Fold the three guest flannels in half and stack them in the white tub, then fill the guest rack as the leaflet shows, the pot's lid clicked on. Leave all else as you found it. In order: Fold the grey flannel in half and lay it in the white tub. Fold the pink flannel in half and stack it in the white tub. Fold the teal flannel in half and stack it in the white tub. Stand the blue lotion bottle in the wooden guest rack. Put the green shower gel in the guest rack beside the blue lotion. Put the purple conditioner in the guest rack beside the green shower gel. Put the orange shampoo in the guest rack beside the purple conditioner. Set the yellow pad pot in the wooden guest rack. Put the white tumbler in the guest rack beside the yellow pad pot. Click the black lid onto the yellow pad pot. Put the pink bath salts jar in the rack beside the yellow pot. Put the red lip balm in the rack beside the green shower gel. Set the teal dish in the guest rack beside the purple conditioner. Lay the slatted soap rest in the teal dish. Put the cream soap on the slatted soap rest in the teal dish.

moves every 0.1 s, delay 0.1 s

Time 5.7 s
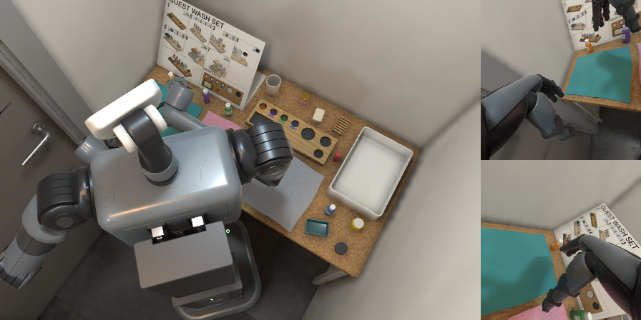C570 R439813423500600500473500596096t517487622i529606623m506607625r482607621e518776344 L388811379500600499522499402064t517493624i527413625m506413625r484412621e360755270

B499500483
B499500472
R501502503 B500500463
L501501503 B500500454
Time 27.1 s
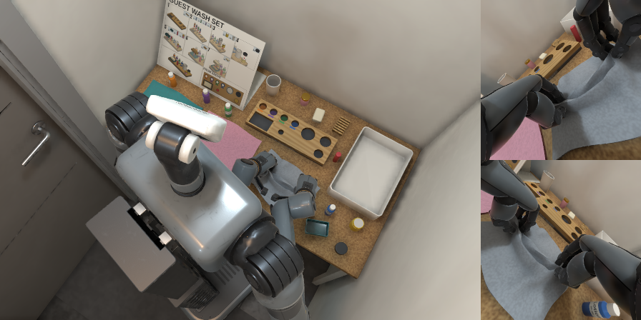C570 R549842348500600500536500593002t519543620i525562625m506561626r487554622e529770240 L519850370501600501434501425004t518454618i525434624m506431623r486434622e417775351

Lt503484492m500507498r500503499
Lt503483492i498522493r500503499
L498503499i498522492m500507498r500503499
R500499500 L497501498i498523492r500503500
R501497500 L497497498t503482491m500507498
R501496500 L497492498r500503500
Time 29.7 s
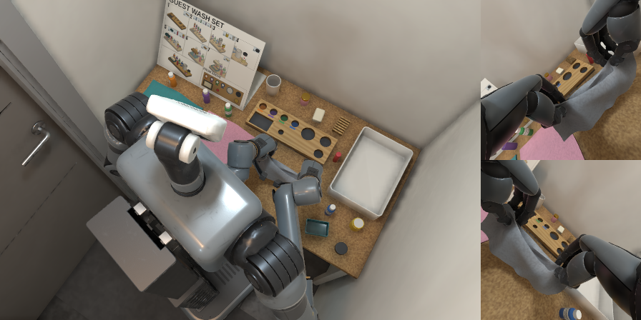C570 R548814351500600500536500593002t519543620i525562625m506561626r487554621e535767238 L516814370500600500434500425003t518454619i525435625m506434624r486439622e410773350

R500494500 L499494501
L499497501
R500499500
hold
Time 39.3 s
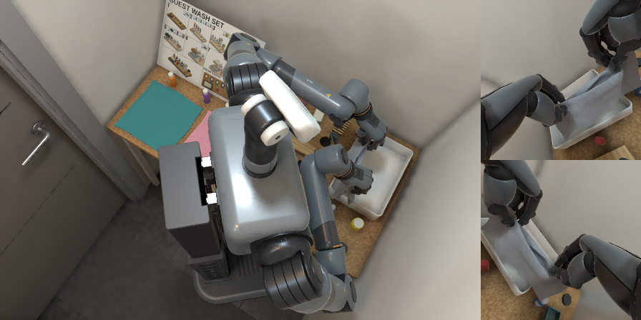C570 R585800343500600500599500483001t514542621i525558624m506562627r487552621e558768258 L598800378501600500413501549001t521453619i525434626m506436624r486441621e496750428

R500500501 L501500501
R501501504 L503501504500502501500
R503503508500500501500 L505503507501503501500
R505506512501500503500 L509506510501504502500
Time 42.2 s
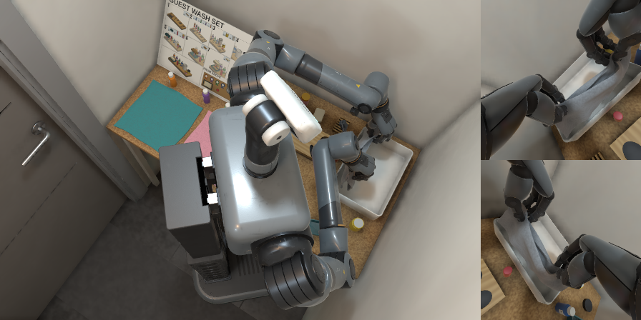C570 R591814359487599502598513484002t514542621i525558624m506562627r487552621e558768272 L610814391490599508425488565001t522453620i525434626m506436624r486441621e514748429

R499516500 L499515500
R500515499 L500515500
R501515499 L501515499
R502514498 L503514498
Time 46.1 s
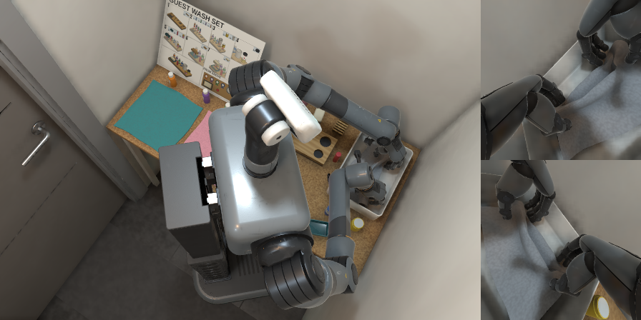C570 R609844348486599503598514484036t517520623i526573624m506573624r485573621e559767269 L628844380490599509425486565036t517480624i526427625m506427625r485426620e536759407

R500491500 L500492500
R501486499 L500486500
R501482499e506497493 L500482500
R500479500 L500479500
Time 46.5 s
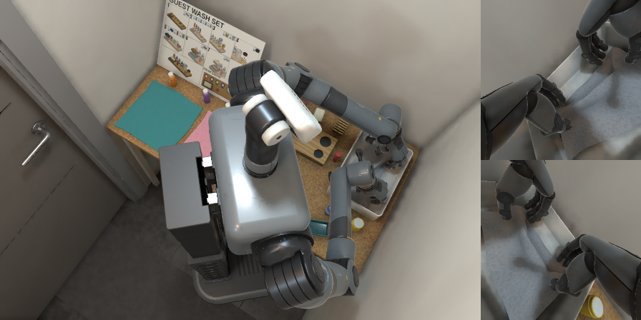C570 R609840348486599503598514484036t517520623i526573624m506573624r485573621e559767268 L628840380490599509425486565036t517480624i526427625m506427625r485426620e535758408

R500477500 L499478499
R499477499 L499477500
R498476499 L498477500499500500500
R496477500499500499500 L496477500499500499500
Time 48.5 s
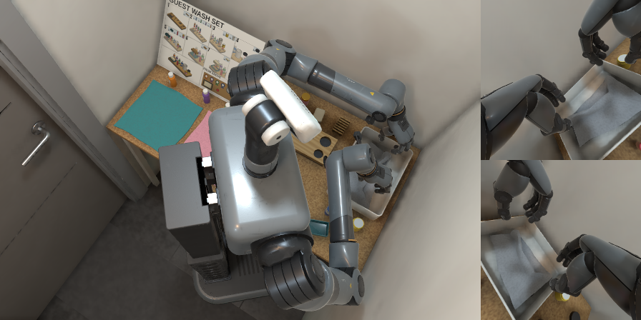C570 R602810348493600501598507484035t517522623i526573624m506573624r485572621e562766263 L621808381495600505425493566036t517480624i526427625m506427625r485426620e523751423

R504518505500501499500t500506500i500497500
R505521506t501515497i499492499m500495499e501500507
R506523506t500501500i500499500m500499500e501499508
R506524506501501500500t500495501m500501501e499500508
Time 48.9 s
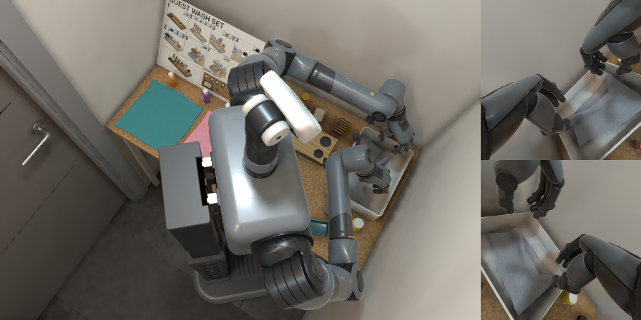C570 R604818350494600501598506483020t517531622i525567624m506569624r485571621e562766265 L621808381495600505425493566036t517480624i526427625m506427625r485426620e523751423

R506524506t499490502m500503501e498500510
R505524506500501499500e498500511
R505524506500501499500e498500512
R505524505500501499500e498500511
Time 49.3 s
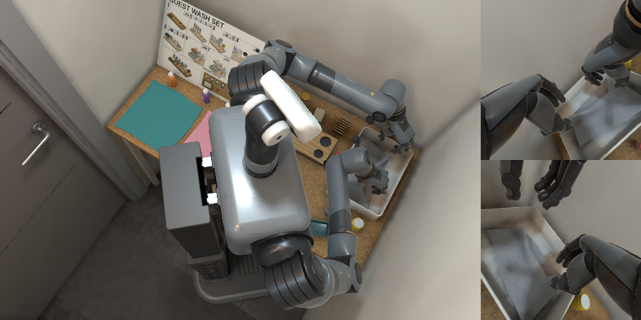C570 R606828353494600501598506481031t517523624i526570624m506571625r485571621e561766269 L622808381495600505425493566036t517480624i526427625m506427625r485426620e523751423

R504524504500501499500
R502524503500501499500
R501524502501501499500
R501522501500501499500
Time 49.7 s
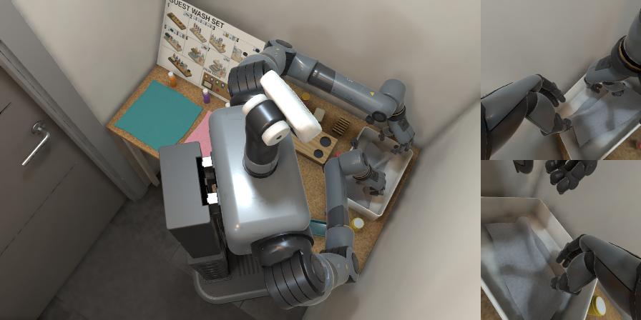C570 R608840355495600501598505480032t517523624i526570624m506571625r485571621e559766276 L622808381495600505425493566036t517480624i526427625m506427625r485426620e523751423

R501519501500501499500
R501513501
R500509500
hold
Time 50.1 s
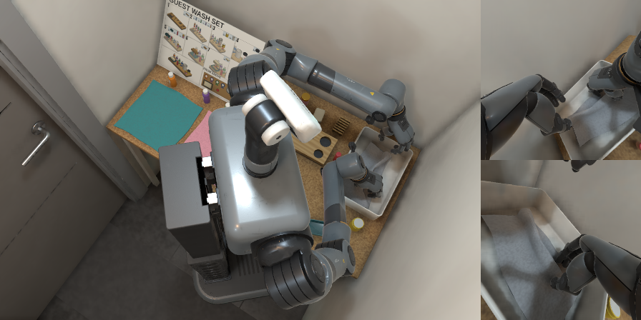C570 R609847355496600501598504479032t517523624i526570624m506571625r485571621e558766279 L622808381495600505425493566036t517480624i526427625m506427625r485426620e523751423

R500501500
Ri500501501
hold
Rt500504500i500499501m500497500r500497500
Rt500506500i499494500m500495500r500495500
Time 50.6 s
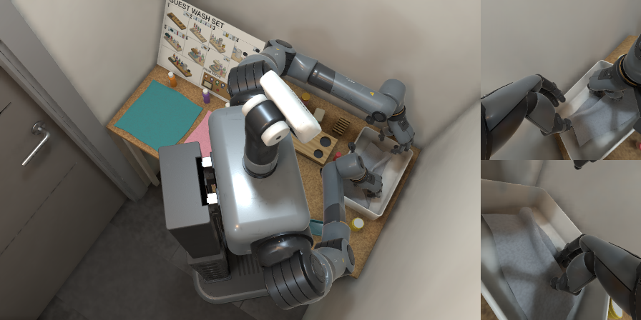C570 R609847355496600501598504479031t517523624i526570625m506571625r485571621e558766280 L621808381495600505425493566036t517480624i526427625m506427625r485426620e523751423

Ri499493500m500495500
Rt500505500i499493500m500495500r500495500
Rt500504500i499493500m500495500r500495500
Rt500504500i499493499m500495500r500495500
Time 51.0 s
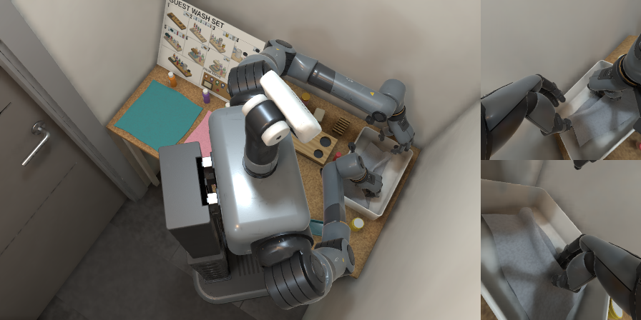C570 R609847355496600501598504479018t517529624i525563625m506565625r486564621e558766280 L621808381495600505425493566036t517480624i526427625m506427625r485426620e523751423

Rt500505500i499492499m500495500r500495500
Rt500505500i499493500m500495500r500495500
Rt500505500m500495500r500495500
Rt500506500i499493500m500494500r500495500
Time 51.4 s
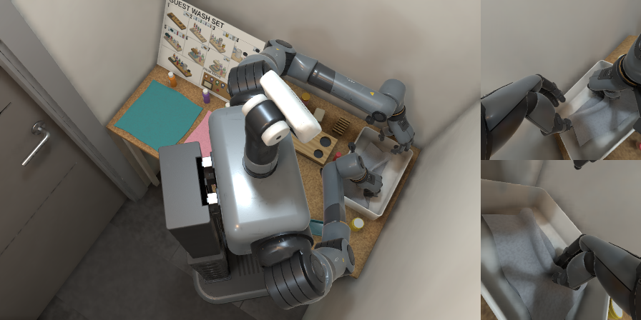C570 R609847355496600501598504479008t517533624i524556626m506559625r486559621e558766280 L621808381495600505425493566036t517480624i526427625m506427625r485426620e523751423

Rt500507499i499492498m500494499r500495500
Rt500508499m500494499r500495500
Rt500504499i500496499m500493499r500494500
Rr501494500
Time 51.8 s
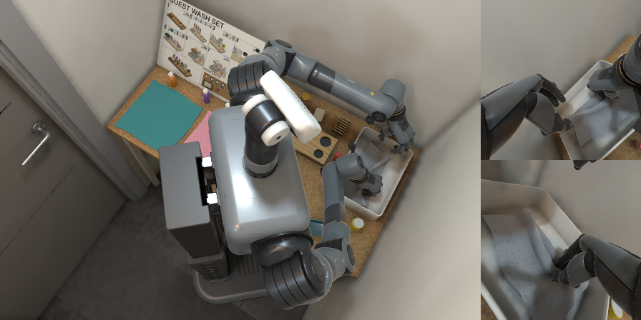C570 R609847355496600501598504479004t517533625i524554626m506555626r487553621e558766279 L621808381495600505425493566036t517480624i526427625m506427625r485426620e523751423

Rm500493499
Rt501514497i499493498m500497498
Rt502527491i499486494m500494496
Rt505539483i498479491m500490494
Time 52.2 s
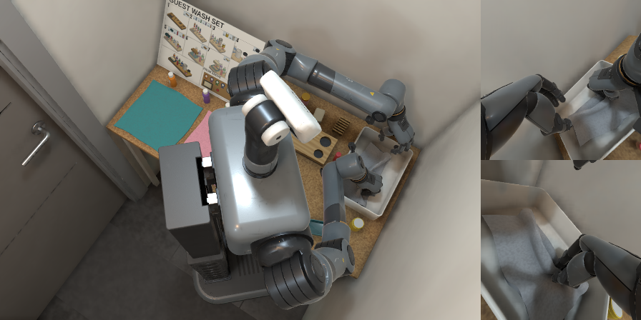C570 R609847355496600501598504479003t517534625i524553626m506553626r487549621e558766279 L621808381495600505425493566036t517480624i526427625m506427625r485426620e523751423

Rt505540480i498476489m500488493
hold
hold
Rt505539481m500488494
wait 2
R500499499
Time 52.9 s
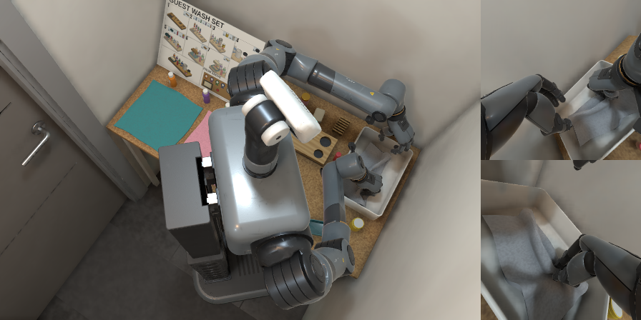C570 R609847355496600501598504479001t517535625i524552625m506553625r487548621e558766279 L621808381495600505425493566036t517480624i526427625m506427625r485426620e523751423

R501497499
R502495498
R502493498
R503494497500501499500
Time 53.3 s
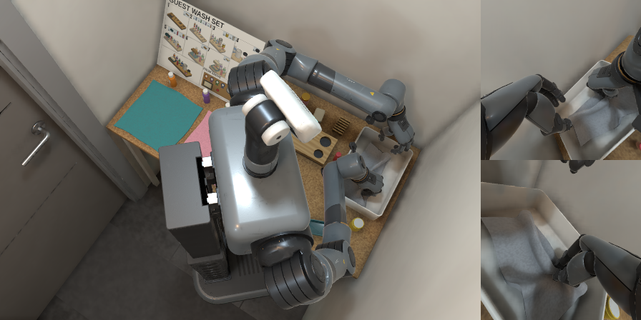C570 R609845354496600501598504479001t517535625i524552625m506553625r487548621e558766278 L622808381495600505425493566036t517480624i526427625m506427625r485426620e523751423

R504496496
R505498495500501499500
R505499495500502499500
R505500495499503498500
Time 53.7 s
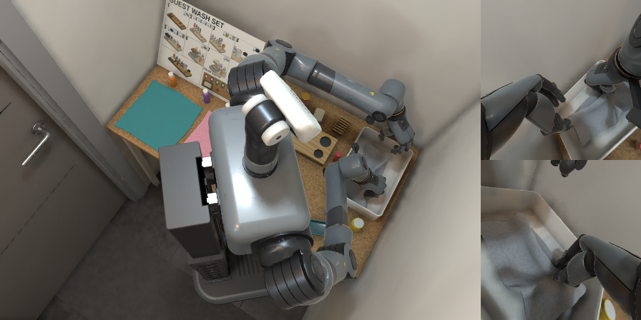C570 R611844352498600501597502477001t517535625i524552625m506553625r487548621e559766277 L622808381495600505425493566036t517480624i526427625m506427625r485426620e523751423

R505501494
R504500496500501499500
R503500497500501499500
hold
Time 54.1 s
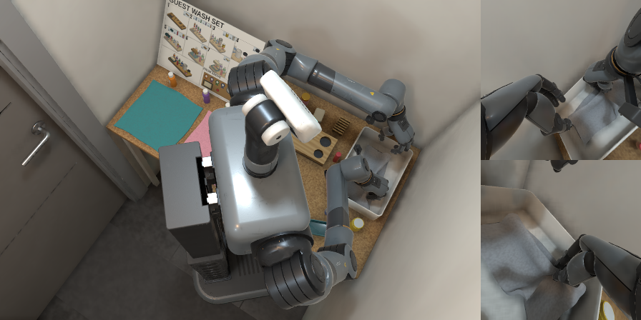C570 R613844351500600500597500474001t517535625i524552625m506553625r487548621e559766276 L622808381495600505425493566036t517480624i526427625m506427625r485426620e523751423

R501500499
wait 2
R499498500
R499495500e504498498
R499493500
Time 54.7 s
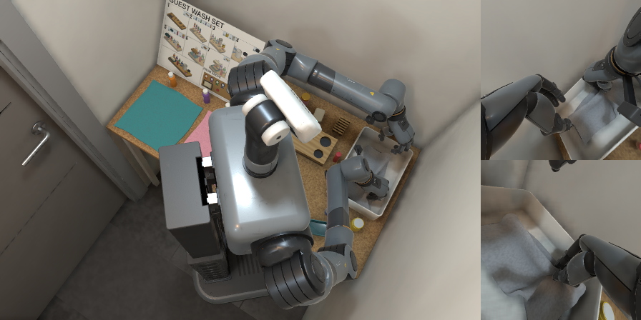C570 R613843350500600500597500474001t517535625i524552625m506553625r487548621e559766276 L622808381495600505425493566036t517480624i526427625m506427625r485426620e523751423

R499492500
R498491501
R498490501
R498491500
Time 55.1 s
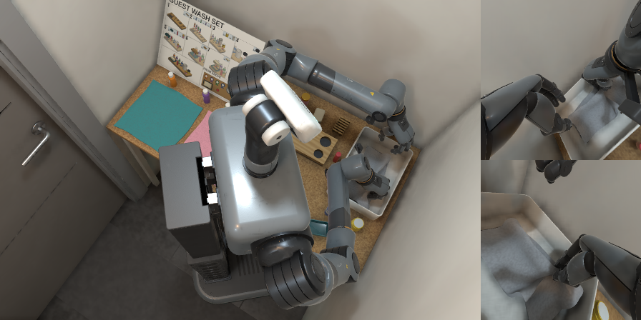C570 R613840351500600500597500474001t517535625i524552625m506553625r487548621e560766275 L622808381495600505425493566036t517480624i526427625m506427625r485426620e523751423

R498491500
R499493500
R499496500
hold
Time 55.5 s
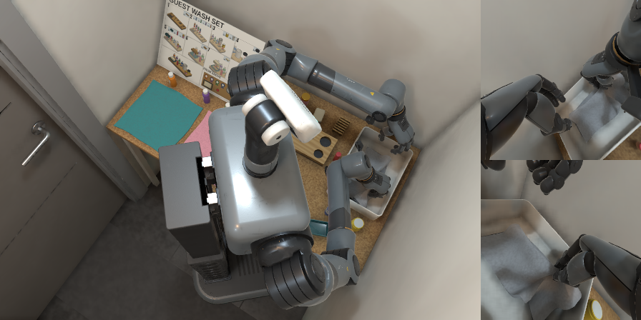C570 R612836351500600500597500474001t517535625i524552625m506553625r487548621e560766273 L621808381495600505425493566036t517480624i526427625m506427625r485426620e523751423

R500499500
hold
hold
R500500500500501500500
R500502499
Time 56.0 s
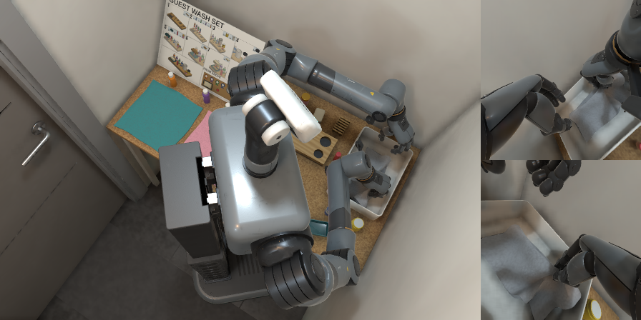C570 R612836351500600500596500474001t517535625i524552625m506553625r487548621e560766273 L622808381495600505425493566036t517480624i526427625m506427625r485426620e523751423

R500505499500501500500
R501509498500502500500
R501510498500502500500
R501511497500502500500
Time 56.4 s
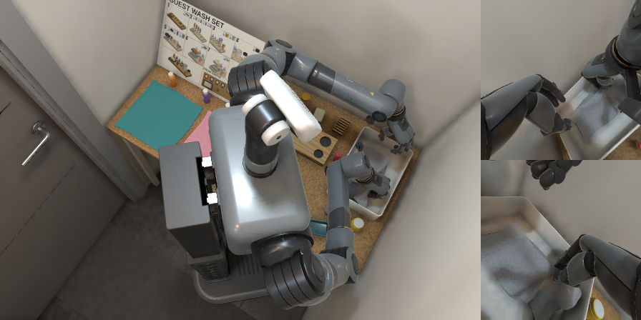C570 R613839350500600500596500471001t517535625i524552625m506553625r487548621e560766274 L621808381495600505425493566036t517480624i526427625m506427625r485426620e523751423

R500511498500502500500
R500512498500502500500
R500511498500502500500
R500508499500502500500
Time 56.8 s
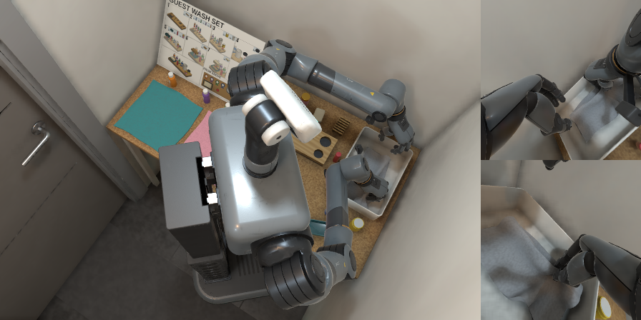C570 R613844349500600500595500468001t516535625i524552625m506553625r487548621e558766277 L621808381495600505425493566036t517480624i526427625m506427625r485426620e523751423

R500505500
R500503500
hold
hold
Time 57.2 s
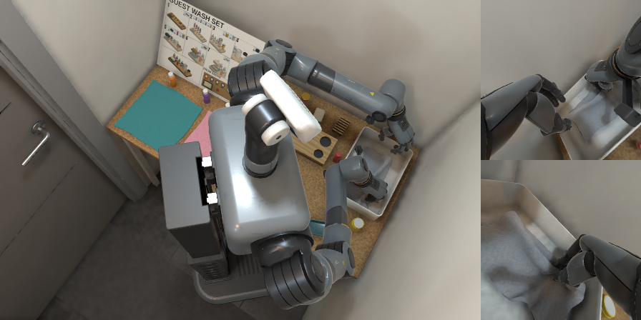C570 R613846349500600500595500467001t516535625i524552625m506553625r487548621e558766278 L621808381495600505425493566036t517480624i526427625m506427625r485426620e523751423

hold
Rt504528488i499486494m500494496r500504500
Rt501507496i500503499m500507498r499510500
Rt500491499i501514500m500511498r498522502
Rt500488499i502516499m500513499r499516500
Rt501486500i502516499m500512501r499510499
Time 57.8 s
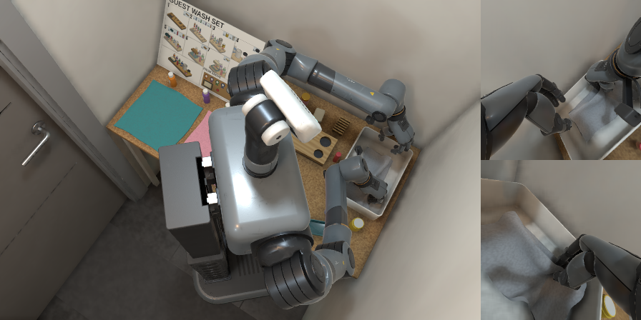C570 R613846349500600500595500467016t517530623i525563625m506563624r486566623e558766278 L621808381495600505425493566036t517480624i526427625m506427625r485426620e523751423

Rt500493500i501507499m500506501r500503498
Rt500499500i500501500
Rr500501500
hold
hold
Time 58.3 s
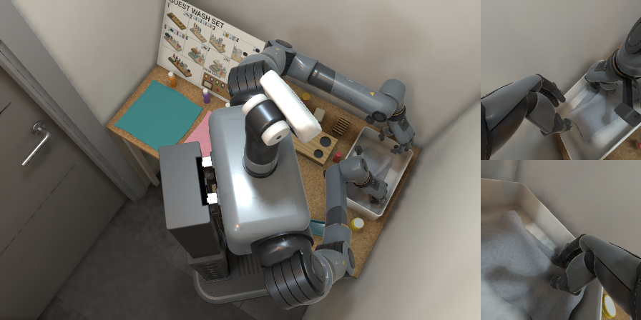C570 R613846349500600500595500467029t517524623i526569625m506569625r485569621e558766278 L621808381495600505425493566036t517480624i526427625m506427625r485426620e523751423

R500495500
R500490500501500501500
R500486499501499501500
R499482499500498501500e507499489
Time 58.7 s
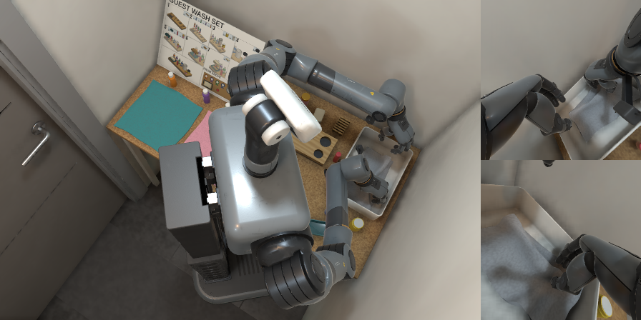C570 R613842349499600501595501468028t517524623i526569625m506569625r485569621e558766276 L622808381495600505425493566036t517480624i526427625m506427625r485426620e523751423

R498478500500498502500
R497476500500498502500
R496476500500497502500
R494477500501497501500
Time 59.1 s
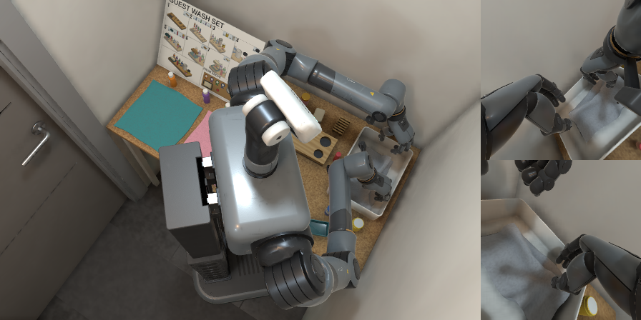C570 R611832349497600501596504472028t517524623i526569625m506569625r485569621e561766271 L622808381495600505425493566036t517480624i526427625m506427625r485426620e523751423

R492477498500497501500
R491477498500497501500
R491477498500496501500e504498490
R490477499500496501500e505498491
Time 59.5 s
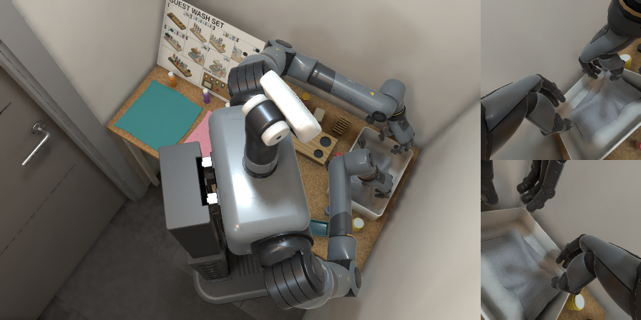C570 R608823349496600502597505476028t517524623i526569625m506569625r485569621e561766267 L621808381495600505425493566036t517480624i526427625m506427625r485426620e523751423

R491477499500496501500
R491477499500497502500
R492480499500497501500
R493483499500497501500
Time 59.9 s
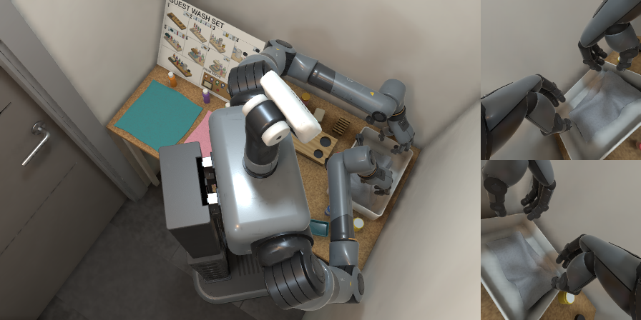C570 R604812348494600502598506482028t517524623i526569625m506569625r485569621e562766263 L622808381495600505425493566036t517480624i526427625m506427625r485426620e523751423

R495488499
R497492499500499501500
R498496500500499500500
hold
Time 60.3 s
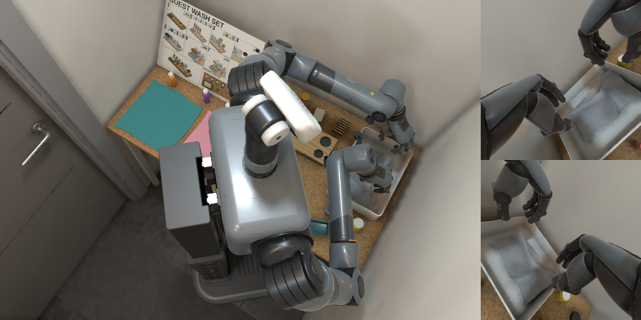C570 R602808348493600502598507484028t517524623i526569625m506569625r485569621e562766262 L622808381495600505425493566036t517480624i526427625m506427625r485426620e523751423

hold
hold
B499500502
B496500510
B492500522
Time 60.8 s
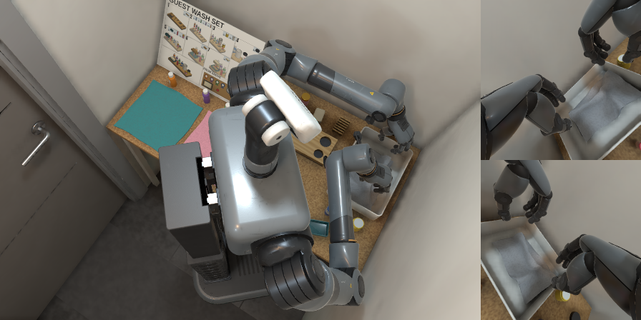C570 R601808349493600502599507485028t517524623i526569625m506569625r485569621e562766263 L620808382495600505424493565036t517480624i526427625m506427625r485426620e521751424

L498499502 B488500533
B484499542
R497499501 L497499501 B480499549
B478499555
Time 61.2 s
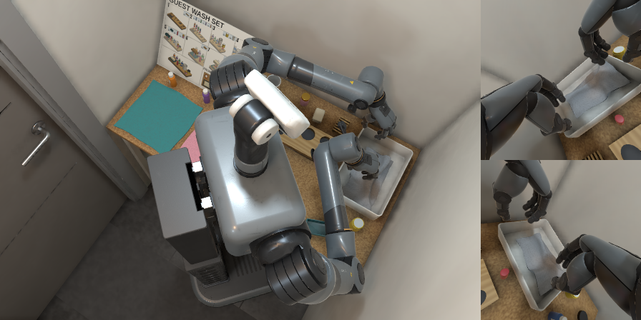C570 R591808360493600501600507497028t517524623i526569625m506569625r485569621e562766269 L606808396494600504417493555036t517480624i526427625m506427625r485426620e506751425

L499499499 B476499560
B475499567
R500500500 L499499500 B474499570
B474499571
